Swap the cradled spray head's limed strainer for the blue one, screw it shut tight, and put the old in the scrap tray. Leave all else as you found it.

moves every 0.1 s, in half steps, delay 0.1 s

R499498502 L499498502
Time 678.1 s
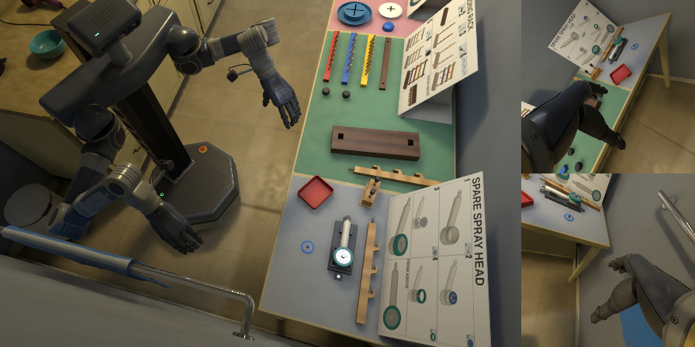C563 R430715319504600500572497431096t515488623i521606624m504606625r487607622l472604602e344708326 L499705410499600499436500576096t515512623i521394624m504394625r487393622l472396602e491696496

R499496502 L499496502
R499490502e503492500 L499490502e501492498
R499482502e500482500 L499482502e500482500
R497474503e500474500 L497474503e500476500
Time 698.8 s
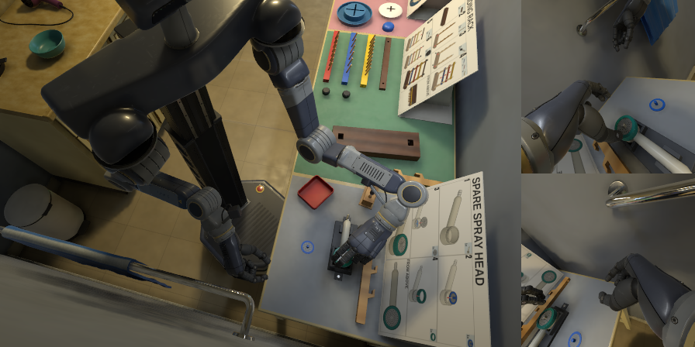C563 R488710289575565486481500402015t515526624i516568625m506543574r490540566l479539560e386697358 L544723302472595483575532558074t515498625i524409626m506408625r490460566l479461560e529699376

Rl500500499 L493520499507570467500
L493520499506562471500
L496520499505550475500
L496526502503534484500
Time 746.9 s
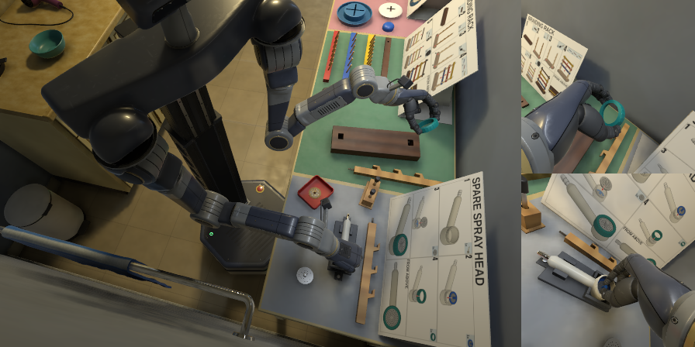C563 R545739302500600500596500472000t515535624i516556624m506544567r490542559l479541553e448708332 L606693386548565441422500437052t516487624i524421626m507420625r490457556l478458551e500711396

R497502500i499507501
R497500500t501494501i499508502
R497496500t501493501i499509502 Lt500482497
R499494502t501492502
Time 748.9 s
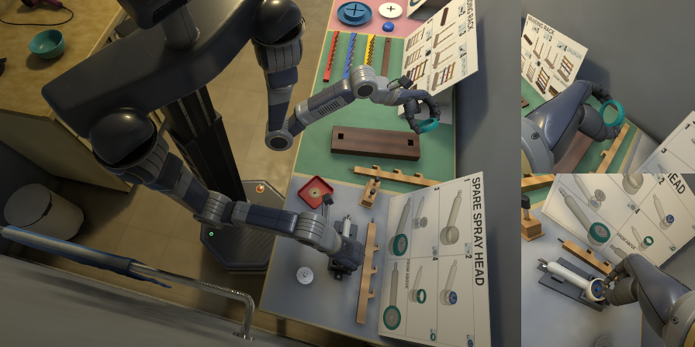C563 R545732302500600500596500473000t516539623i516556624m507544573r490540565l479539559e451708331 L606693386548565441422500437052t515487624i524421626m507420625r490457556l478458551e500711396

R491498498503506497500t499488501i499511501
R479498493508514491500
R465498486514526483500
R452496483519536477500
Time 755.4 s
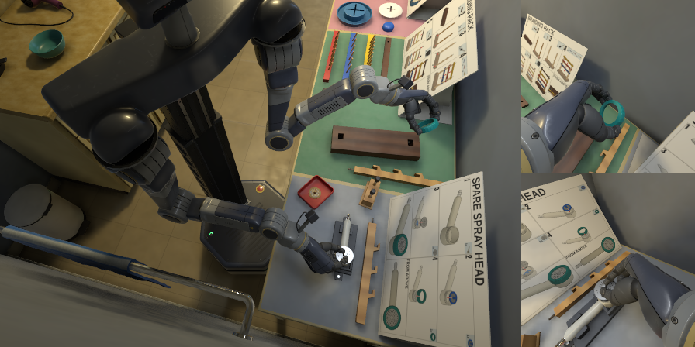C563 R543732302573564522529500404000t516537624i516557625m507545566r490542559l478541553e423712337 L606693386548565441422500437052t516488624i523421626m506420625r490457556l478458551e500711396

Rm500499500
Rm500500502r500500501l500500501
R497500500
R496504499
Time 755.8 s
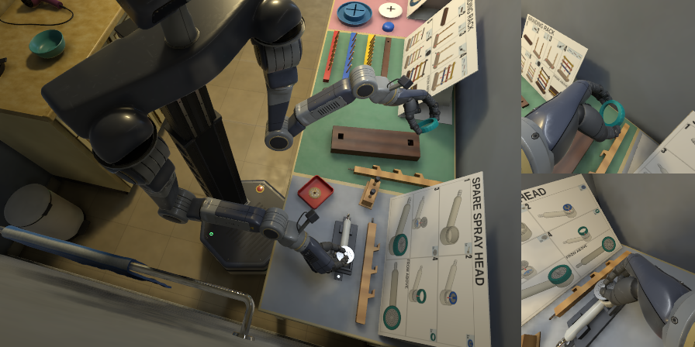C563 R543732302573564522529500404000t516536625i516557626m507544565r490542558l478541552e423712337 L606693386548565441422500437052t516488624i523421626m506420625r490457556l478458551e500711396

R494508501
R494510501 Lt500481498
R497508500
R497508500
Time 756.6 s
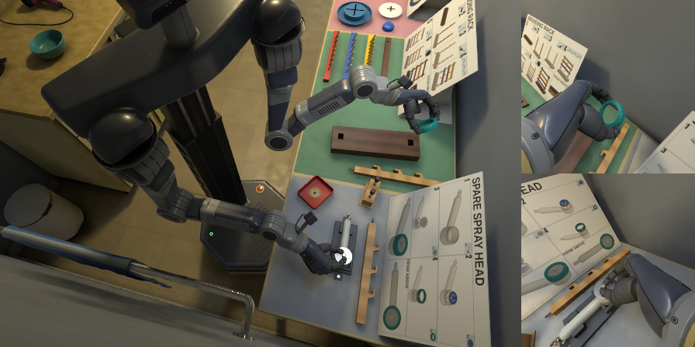C563 R543735302573564522529500404000t516536625i516557626m507544566r490542559l478541553e422712337 L606693386548565441422500437052t515488624i523421626m506420625r490457556l478458551e500711396

Rt500503499i500497499
Rt500501500i500499500
Rt500499500i500501500
Rt500497500i500503500
Rt500496500i500504500
Rt500492500i499508500m500500502r500499501l500500501
Rt499492500i499509500m500499503r500498503l500500502
Rt498493499i498508499m500499504r500499505l500500503
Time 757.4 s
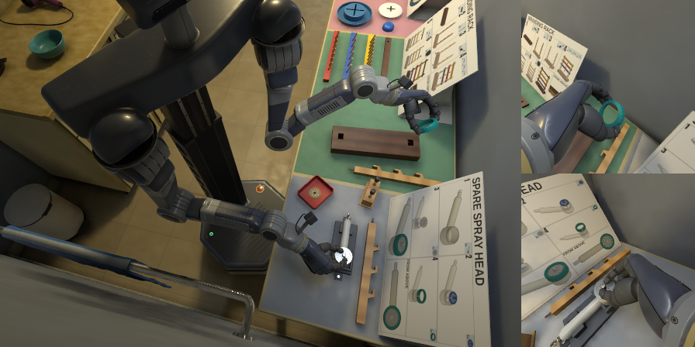C563 R543735302573564522529500404006t517532625i516561626m507544567r490542559l478541554e422712337 L606693386548565441422500437052t515488624i523421626m506420625r490457556l478458551e500711396

Rt499498500m500499504
Rt499500500r500501503
R493490499t499501500m499500504r500500503l501498503 L491500492502500501500
R483470496t499504499i500499500m499500502 L476506475506498505500
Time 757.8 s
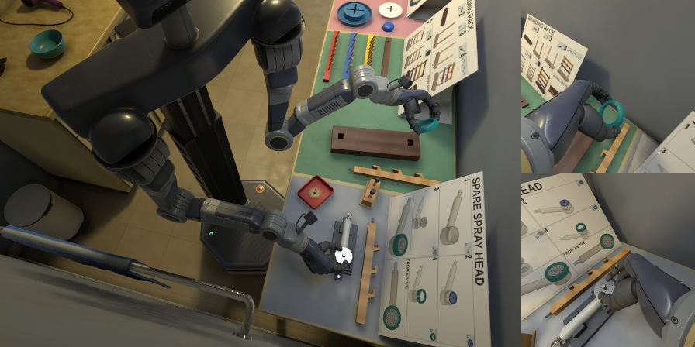C563 R543735302573564522529500404014t516527624i515568625m507543572r490541564l478541556e422712337 L606693386548565441422500437052t515488624i523421626m506420625r490457556l478458551e500711396

R464452491500504500500t500508498i501493499m500501499r500500499l501499501 L457512454510496510500
R433448486500512500500t501512497i502489498m500500497r500500497l501500497 L440516435513496516500
R406452482498520499500t500498501i500501501m500500501r500499500l500500501 L428520420517494520500
R390456479498528499500t500499501i500501501m500500502r500500501l500500501 L424522414520494519500
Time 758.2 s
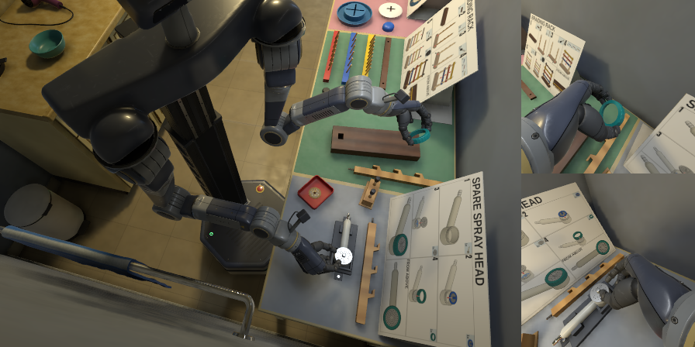C563 R535727300574565519525500403004t515534623i516563624m506544572r490541564l479539558e417711340 L598696377544572446424498435052t515488624i523421626m506420625r490457556l478458551e498711402

R384460477501532498500t499493502i499504502r500500502 L420524408522494521500
R381462477501532498500l500500501e423468546 L420526408521494522500
R384464477500532500500m500500501e428462547 L422528407519494524500
R390464479500530500500 L426528405521494522500
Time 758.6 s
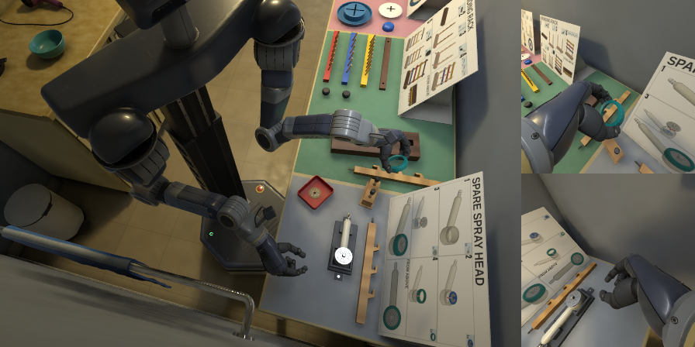C563 R510718295577564502503500400009t515530624i515565626m507543574r490540566l478539559e400706351 L581702358535585461428498431052t515488624i523421626m506420625r490457556l478458551e495710393

R406470482500526500500 L428528405521494522500e471466419
R431478487500520500500 L433528403519494521500e472460417
R457486493500512500500 L438530399519494521500e468450414
R481494498 L444532399519494521500e457432407
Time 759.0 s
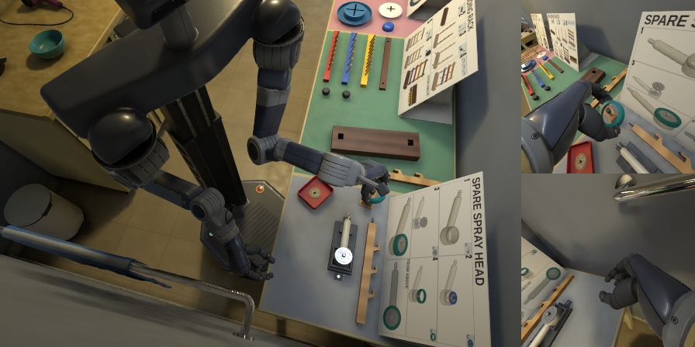C563 R490711290576564488483500401010t515529624i515565626m507543574r490540566l478539559e389697361 L564709337522595477432498427052t515488624i523421626m506420625r490457556l478458551e489703376

L443532396519494521500e466424409
R500500503 L445534394517494520500e492426418
L451534402516494518500
L458534419514496517500
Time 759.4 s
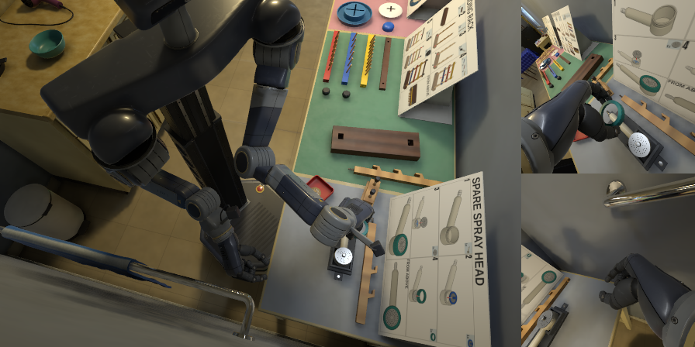C563 R487711289575564486481500402010t515529624i515565626m507543574r490540566l478539559e388696362 L551716315508599492436499423052t515488624i523421626m506420625r490457556l478458551e483688357

L470538442510498513500
L486542473
L495536496
L499518504
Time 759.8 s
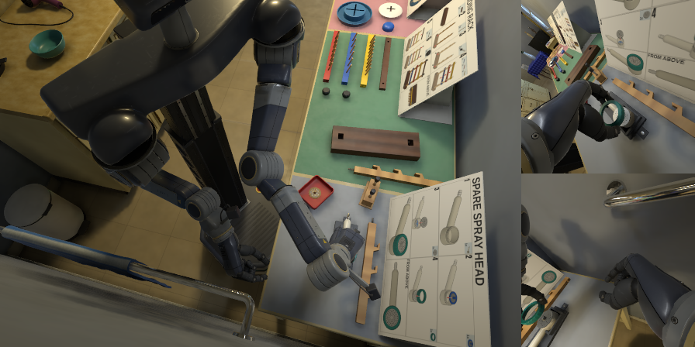C563 R487711289575564486481500402010t515529624i515565626m507543574r490540566l478539559e387696362 L544725301500600501438501421052t515488624i523421626m506420625r490457556l478458551e488678348

hold
hold
L500500503
hold
L501500506
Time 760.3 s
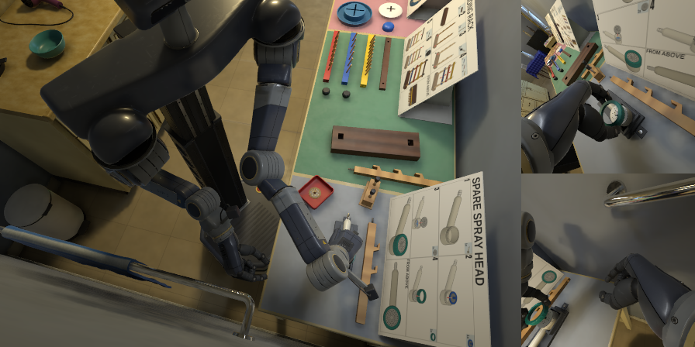C563 R487710289575564486481500402010t515529624i515565626m507543574r490540566l478539559e387696362 L544727301500600500438500422052t515488624i523421626m506420625r490457556l478458551e489679348

R502498504 L502500507
hold
hold
hold
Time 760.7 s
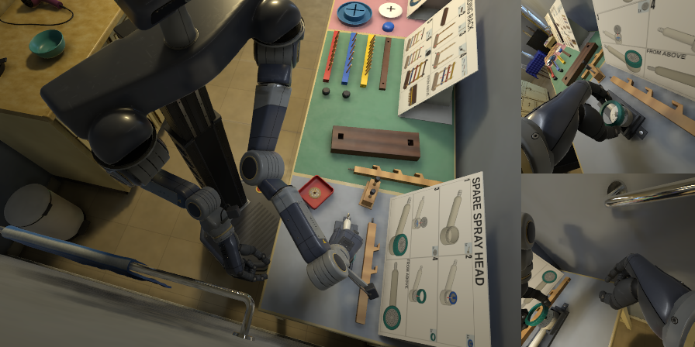C563 R487710290575564486481500402010t515529624i515565626m507543574r490540566l478539559e388696362 L544727302500600500438500422052t515488624i523421626m506420625r490457556l478458551e488680349

L502516504
L503532505
L503532505
L502524504
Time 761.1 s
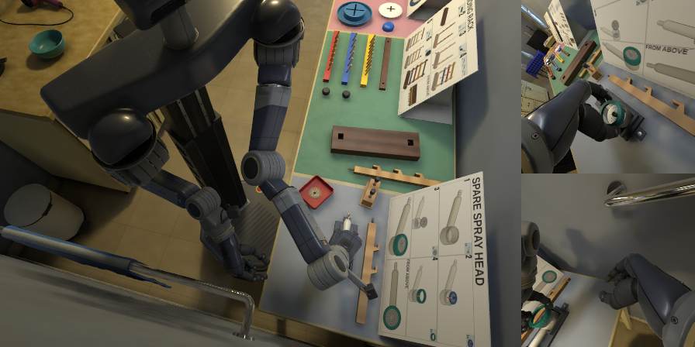C563 R487710289575564486481500402010t515529624i515565626m507543574r490540566l478539559e388696362 L544732302500600500438500422052t515488624i523421626m506420625r490457556l478458551e489681349

L500520503
L500516503
L500508503500506500500
L499502502500518500500
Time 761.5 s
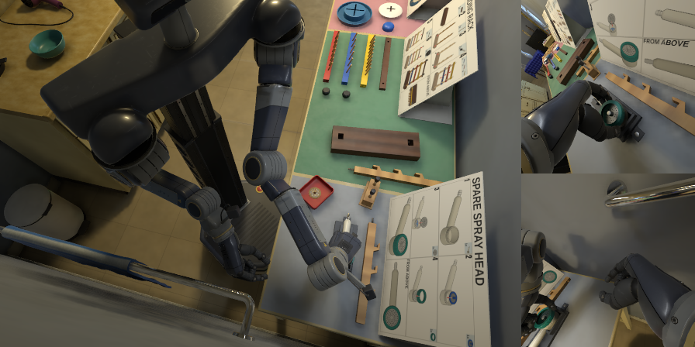C563 R487710289575564486481500402010t515529624i515565626m507543574r490540566l478539559e388696362 L545736302500600500438500422052t514488624i523421626m506420625r490457556l478458551e490681350

L499500502499554502500e465538539
L499500502499590502500
L497498503498606499500
L497498503500608497500
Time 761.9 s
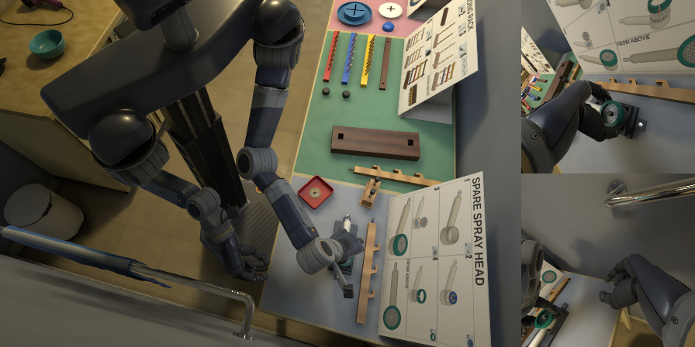C563 R487710289575564486482501402010t515529624i515565626m507543574r490540566l478539559e388696362 L544736302498600500408499460052t515488624i523421626m506420625r490457556l478458551e484690359

L499498502500608497500
L499500502500608500500
L499500502500610500500
L497498503500610500500
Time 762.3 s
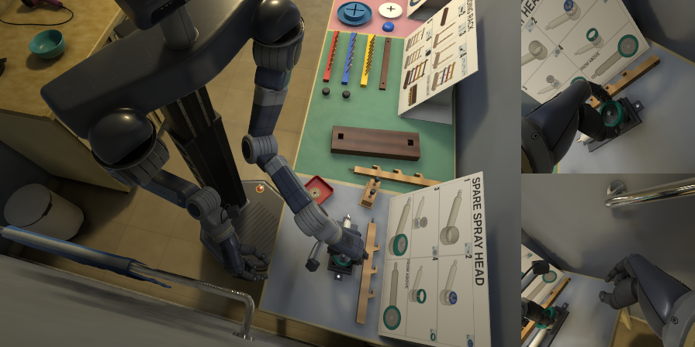C563 R488710290575564486482500402010t515529624i515565626m507543574r490540566l478539559e388696362 L544737302499600501409499540052t515488624i523421626m506420625r490457556l478458551e485704379

L499498504498606499500
L500498503497604500500e556514523
L499500502499604502500e569506505
L499502504502604501500
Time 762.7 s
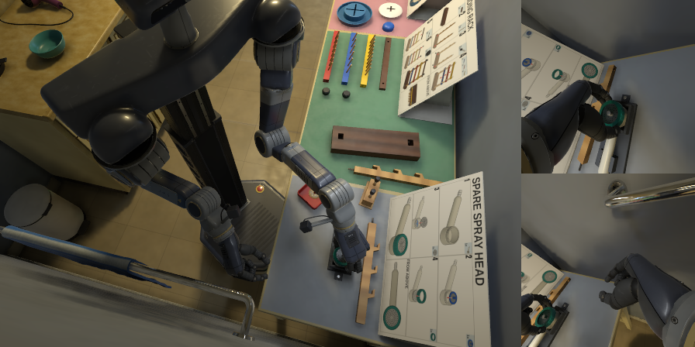C563 R487710290575564486482500402010t515529624i515565626m507543574r490540566l478539559e388696362 L544736302500600500466500594052t515488625i523421626m506420625r490457556l478458551e495709388

L501502506502606501500
L500500503500608503500
L500500503500608503500
L502500504499610502500i499510498m500507499
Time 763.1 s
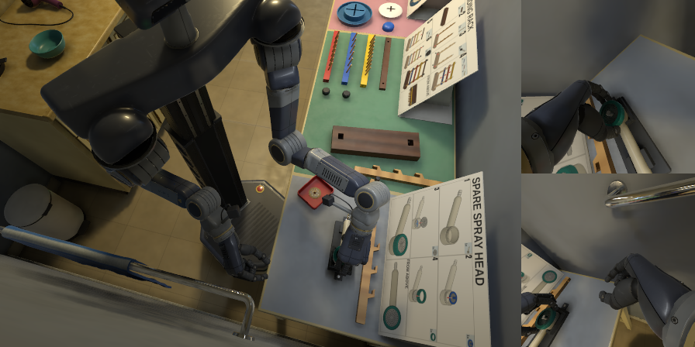C563 R488710290575564486481500402010t515529624i515565626m507543574r490540566l478539559e388696362 L544737303500600501544499590052t515488625i523421626m506420625r490457556l478458551e507706379

L502500504500610500500
L502500504500608500500
L502500504500608500500
L503500503500606500500
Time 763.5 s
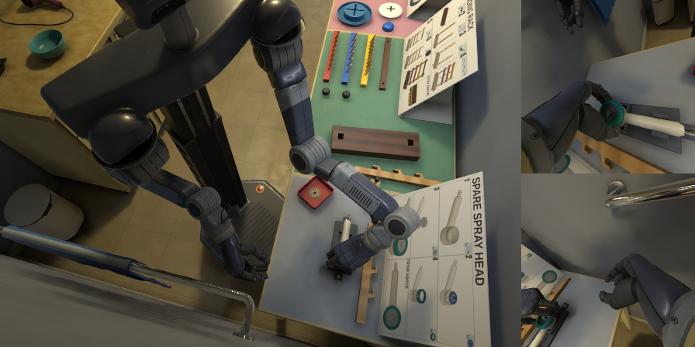C563 R488710290575564486481500402010t515529624i515565626m507543574r490540566l478539559e388696362 L544737303500600500593500538052t515487625i523421625m506420625r490457556l478458551e522695366

L505498504502572501500
L503498505502528501500
hold
hold
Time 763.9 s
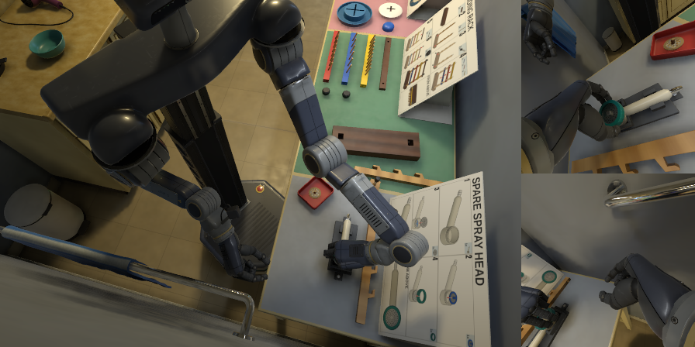C563 R487710289575564486481500402010t515529624i515565626m507543574r490540566l478539559e388696362 L544737303499600501599501485052t515487625i523421625m506420625r490457556l478458551e530684358

hold
L498500499498496499500t501486498i499508499m501506499
L500500497498494499500t500495500i500503500m500502500
L500498500500494500500t500501500i500499500m500499500
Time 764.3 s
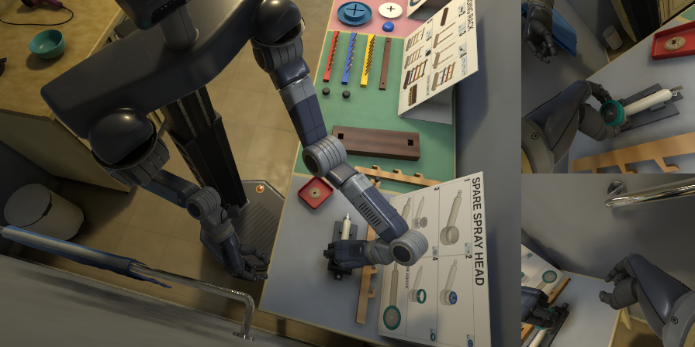C563 R488710290575564486481500402010t515529624i515565626m507543574r490540566l478539559e388696362 L544737303499600500599501487052t515487624i523420625m506419625r490457556l478458551e530684358

L500498500500486500500t500502500i500498500m500498500
L500500500500450500500t500503500i499497500m500497500
L499500502500412500500t500504500i499496500m500496500
L497498503500394500500t500504500i500496500m500496500r500500503l500502504e435570553
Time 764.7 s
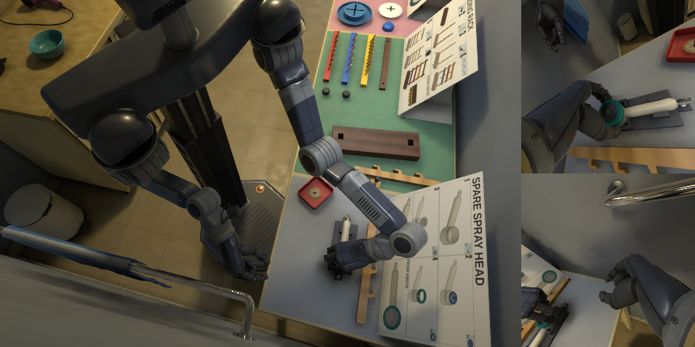C563 R488711289575564486481501402010t515529624i515565626m507543574r490540566l478539559e388696362 L544737302500600500599500515058t515490625i523417625m506416626r490457556l478458551e528688361

L497498503500392500500m500498500r500501504l500501503
R497500503 L499500504500392500500r500502507l501502506
L499498502500392500500
L499498502500390500500r500500503l500500503
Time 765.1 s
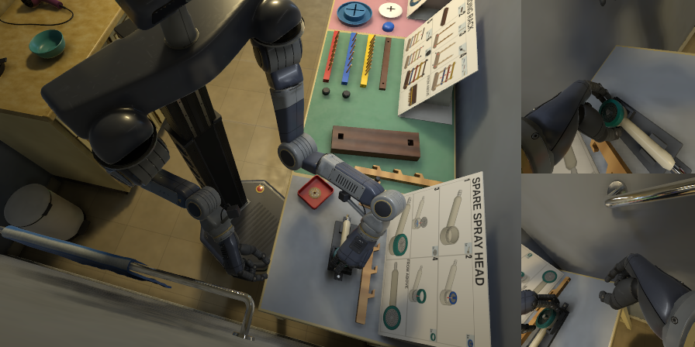C563 R487710290575564486482500402010t515529624i515565626m507543574r490540566l478539559e387696362 L544737303499600501556500583064t515493625i524414625m506414626r490459562l478460555e513702373

L499498502500392500500r500500502l500500502
L499498502498394499500r500500502l500500502e450520557
L497498500498396499500l501501502e446510534
L498498499498396499500e438498506
